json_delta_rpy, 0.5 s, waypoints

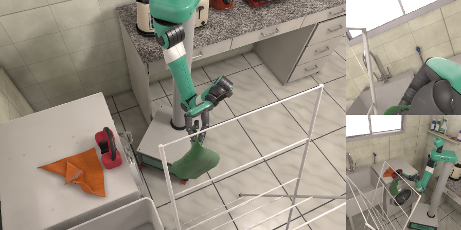R 503 292 1276, 80 29 -53, 44 -88 18, 0, tips 27 46 152, 25 69 153, 9 55 78. Camera 1067 404 2288, -52 -20 -83, -37 93 0

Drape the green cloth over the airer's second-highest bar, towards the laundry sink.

{"arm": {"position": {"x": 55.8, "y": 54.6, "z": 8.4}, "rotation": {"roll": -0.5, "pitch": -1.4, "yaw": 0.8}, "thumb": {"thumb_x": -1.4, "thumb_y": 28.2, "thumb_z": -12.5}, "index": {"index_x": 4.9, "index_y": -25.2, "index_z": -11.8}, "middle": {"middle_x": 0.0, "middle_y": 0.1, "middle_z": 0.7}}}
